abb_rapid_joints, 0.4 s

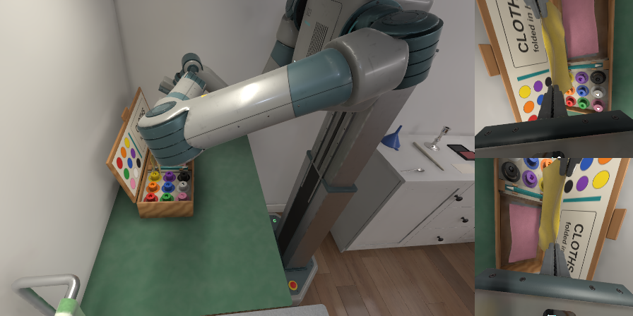R joints 9 5 -5 122 4 -102 -83, 571 -230 1004, 48 1 -88, 88 0 48, 2. L joints 68 9 -101 105 37 -88 12, 570 -56 1005, 49 0 -87, -87 0 -49, 2. Torso joints 938. Camera 429 639 1546, -17 -74 -65, -98 13 12
T_ROB_R: MoveAbsJ [9.1,5.0,-5.3,122.5,3.6,-102.0,-82.9], vmax, fine, tool0;
T_ROB_R: g_MoveTo 2.4;
T_ROB_L: MoveAbsJ [68.4,9.1,-100.9,105.0,36.5,-88.3,11.8], vmax, fine, tool0;
T_ROB_L: g_MoveTo 2.4;
Set_torso [937.7];

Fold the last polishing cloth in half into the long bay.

T_ROB_R: MoveAbsJ [8.8,1.9,-3.0,122.5,1.0,-102.2,-86.6], vmax, fine, tool0;
T_ROB_R: g_MoveTo 3.2;
T_ROB_L: MoveAbsJ [68.4,9.1,-101.0,105.0,36.4,-88.3,11.8], vmax, fine, tool0;
T_ROB_L: g_MoveTo 3.2;
